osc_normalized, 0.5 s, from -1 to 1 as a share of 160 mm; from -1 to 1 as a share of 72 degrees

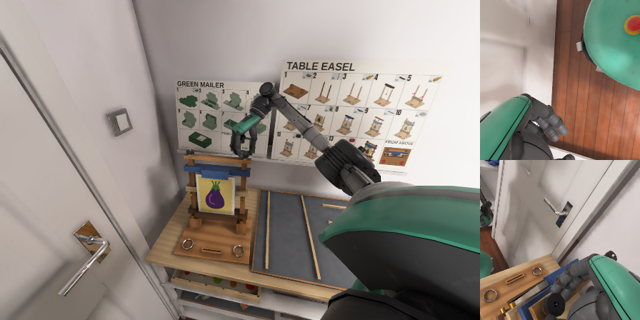R 483 -370 1163, -16 5 -99, 22 97 2, 25, tips 15 26 124, 24 67 126, 6 65 126, -10 41 66, -21 39 60. L 4 360 482, -68 16 -72, -73 -9 67, 25, tips 15 -27 124, 21 -67 126, 4 -66 125, -12 -68 122, -27 -70 109. Base. Head -36 31. Camera 83 -53 1451, 68 -50 -53, -59 -81 1

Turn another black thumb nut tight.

[0.006, -0.003, -0.004, -0.037, 0.019, -0.215, 0.85, 0.012, 0.079, -0.024, -0.005, -0.048, -0.011, 0.000, -0.022, -0.016, 0.000, 0.000, -0.029, 0.008, 0.002, -0.036, 0.000, 0.000, 0.000, 0.000, 0.000, 0.000, 0.48, 0.000, 0.000, 0.000, 0.000, 0.000, 0.000, 0.000, 0.000, 0.000, 0.000, 0.000, 0.000, 0.000, 0.000, 0.000, 0.000, 0.000, 0.000, 0.000, 0.000]
